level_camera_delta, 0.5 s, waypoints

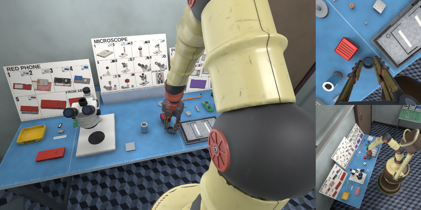R 74 658 519, 0 100 -1, 89 -1 -47, 39. Base. Camera 695, 1 69 72, 100 -1 0

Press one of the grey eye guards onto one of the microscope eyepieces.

R389363452527474490492 B500500500
